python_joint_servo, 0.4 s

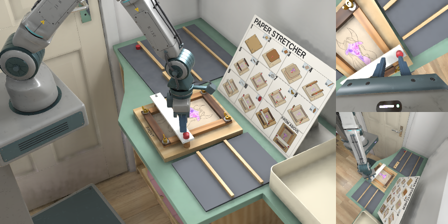R joints 37 38 -10 113 12 30 -15, 393 -330 94, 0 0 -100, -64 -77 0, 32. Torso joints 577. Base. Camera -226 -1227 1065, 41 65 -64, 81 -58 -7
arm.servo_j([0.639, 0.669, -0.174, 1.964, 0.212, 0.527, -0.269])
arm.gripper.move(0.032)
torso.move(0.577)
base.move(0.000, 0.000, 0.000)

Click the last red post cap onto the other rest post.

arm.servo_j([0.397, 0.602, -0.159, 2.099, 0.203, 0.455, -0.123])
